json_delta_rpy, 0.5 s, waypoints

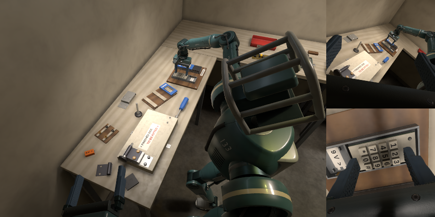R 272 -691 58, 1 0 -100, 95 -30 1, 66. L 461 228 425, 12 -99 -7, -93 -13 33, 110. Base. Camera 280 416 894, 8 -67 -74, -100 -10 -1

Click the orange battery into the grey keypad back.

{"right": {"position": {"x": 48.2, "y": 66.3, "z": 72.0}, "rotation": {"roll": 29.0, "pitch": -8.8, "yaw": -2.3}, "grip": 0.38}, "left": {"position": {"x": -0.1, "y": 0.2, "z": 0.0}}, "base": {"forward": -0.2, "left": 0.0, "turn_left": 0.0}}
